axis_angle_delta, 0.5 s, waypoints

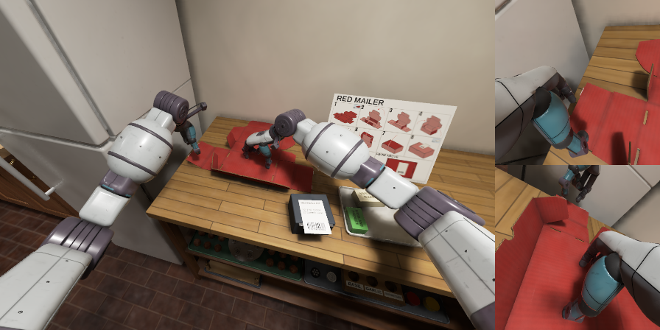R 805 -59 22, 1 0 -100, 59 81 1, 61, tips 20 0 153, 20 109 154, 9 54 92. L 848 208 64, -12 -23 -97, -86 -47 22, 44, tips 20 -15 147, 21 -104 151, 9 -54 92. Base. Head -2 44. Camera 190 -3 593, 72 -2 -70, -3 -100 0

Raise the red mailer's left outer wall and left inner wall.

right position: -0.1 0.0 -2.0; rotation: -0.12 0.87 0.47 0.4; gripper: 4.6; thumb: 0.1 0.5 0.0; index: 0.1 0.0 0.1; middle: 0.0 0.0 -0.1
left position: -2.9 2.4 -2.0; rotation: -0.89 0.45 0.10 14.6; gripper: 5.1; thumb: 0.2 0.6 0.6; index: 0.1 -0.2 0.4; middle: 0.0 0.0 0.1
base: 0.0 0.0 0.0
